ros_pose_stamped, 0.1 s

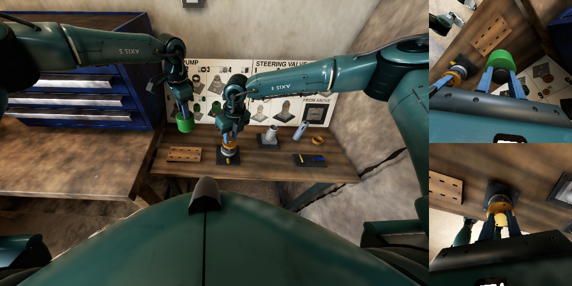R 463 -81 113, 0 0 -100, 43 -90 0, 25. L 540 91 186, 0 0 -100, 86 50 0, 33. Base. Head -3 51. Camera 106 -4 530, 63 -3 -78, -5 -100 0
right_pose: {position: {x: 0.4631, y: -0.0808, z: 0.1127}, orientation: {x: 0.975, y: 0.221, z: 0.001, w: 0.000}}
right_gripper: {position: 0.0251}
left_pose: {position: {x: 0.5401, y: 0.0914, z: 0.1856}, orientation: {x: 0.498, y: 0.867, z: 0.002, w: 0.001}}
left_gripper: {position: 0.0327}
base: {forward: 0.0000, left: 0.0000, turn_left: 0.000}
head: {pan: -0.046, tilt: 0.887}

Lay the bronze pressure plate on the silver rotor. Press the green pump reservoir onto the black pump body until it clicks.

right_pose: {position: {x: 0.4637, y: -0.0810, z: 0.1134}, orientation: {x: 0.975, y: 0.221, z: 0.002, w: 0.000}}
right_gripper: {position: 0.0159}
left_pose: {position: {x: 0.5400, y: 0.0917, z: 0.1860}, orientation: {x: 0.498, y: 0.867, z: 0.002, w: 0.002}}
left_gripper: {position: 0.0236}
